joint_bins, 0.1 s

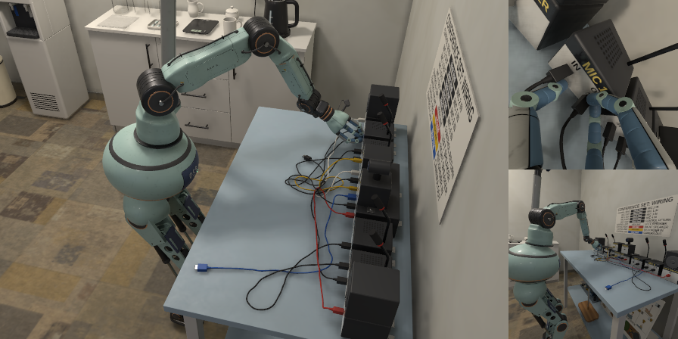R joints -34 56 88 54 -37 32, 638 317 53, 83 1 -55, 26 -89 37, 26, tips 0 -51 148, 3 -4 142, -3 5 144. Torso joints 286. Base. Camera 596 -1158 1027, -20 76 -62, 97 25 0

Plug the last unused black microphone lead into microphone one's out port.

128 128 128 128 128 128 46 128 131 128 126 127 128 131 126 128 128 128 128 128
